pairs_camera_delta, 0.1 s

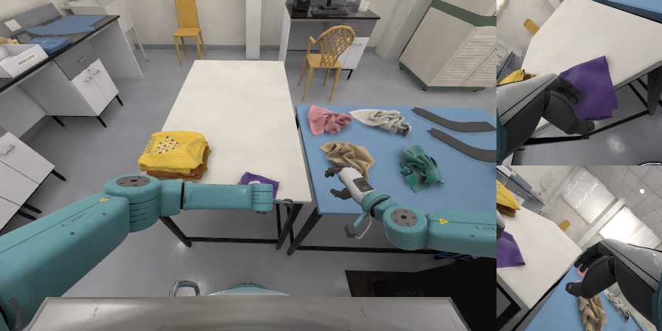R 261 54 575, -11 15 98, -18 -98 13, 36, tips 15 21 124, 21 72 125, 4 72 125. L 30 139 690, 2 69 72, 18 71 -68, 50, tips 15 -14 124, 21 -80 125, 4 -79 125. Base. Head 0 52. Camera 1448, 0 -62 -79

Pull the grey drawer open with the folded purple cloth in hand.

R: position x=+0 y=+0 z=+0 thumb thumb_x=+0 thumb_y=+0 thumb_z=+0 index index_x=+0 index_y=+0 index_z=+0 middle middle_x=+0 middle_y=+0 middle_z=+0 | L: position x=-3 y=+2 z=-4 rotation rx=+1.0 ry=+0.5 rz=+1.5 grip=-1 thumb thumb_x=+0 thumb_y=+0 thumb_z=+0 index index_x=+0 index_y=+0 index_z=+1 middle middle_x=+0 middle_y=+0 middle_z=+0 | base forward=+0 left=+0 turn_left=+0.0 | head pan=-0.1 tilt=+0.0
